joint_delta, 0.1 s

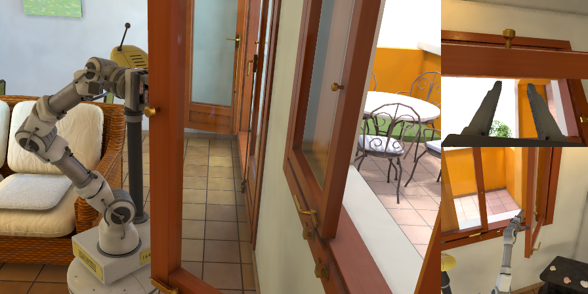R joints -69 -41 -41 85 -50 41 -73, 466 -125 1487, 99 8 -10, -10 1 -99, 44. Torso joints 194. Camera 1052 -615 1719, -64 67 -38, 71 70 5

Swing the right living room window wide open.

R490492468494496489485500
